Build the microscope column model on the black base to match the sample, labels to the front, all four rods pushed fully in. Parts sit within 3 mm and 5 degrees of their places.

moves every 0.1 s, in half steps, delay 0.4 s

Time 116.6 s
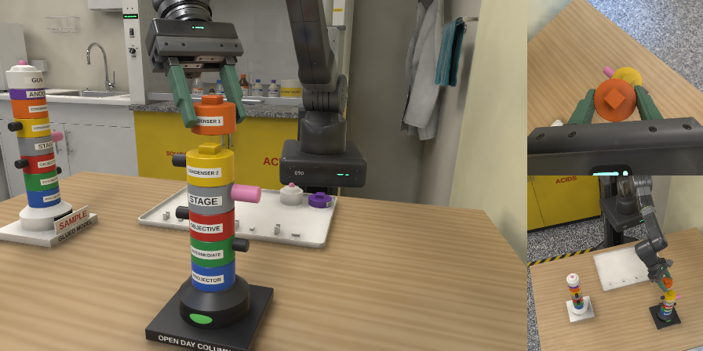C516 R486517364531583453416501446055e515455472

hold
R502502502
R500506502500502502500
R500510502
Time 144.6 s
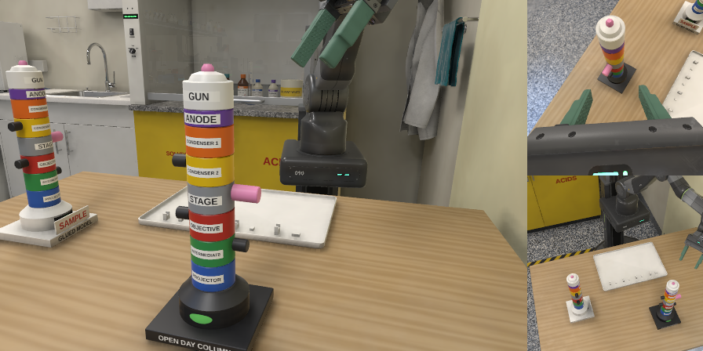C516 R514500371446581480466500594068e553446474

done
